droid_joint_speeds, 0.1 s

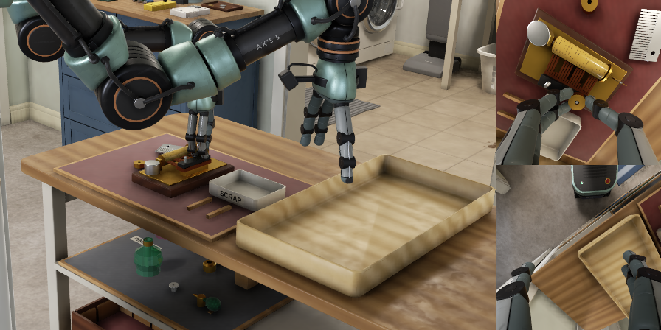R joints 30 -10 87 -10 -117 -89, 563 -183 257, 0 1 -100, 0 100 1, 126, tips 0 -75 146, 12 74 147, -12 74 147. L joints 11 14 79 14 -90 -123, 488 330 78, 0 0 -100, 51 86 0, 17, tips 0 17 145, 12 -16 146, -12 -18 147. Torso joints 889. Base. Camera 124 -1253 693, 26 89 -37, 96 -27 4

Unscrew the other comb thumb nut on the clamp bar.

[0.00, -0.01, 0.00, -0.01, 0.00, 0.00, 0.00, 0.000, 0.000, 0.000, 0.000, 0.000, 0.000, 0.000, 0.000, 0.000, 0.02, 0.02, -0.01, 0.03, -0.04, 2.07, 0.98, 0.000, 0.000, 0.000, 0.000, 0.000, 0.000, 0.000, 0.002, -0.012, 0.000, 0.000, 0.000, 0.00]
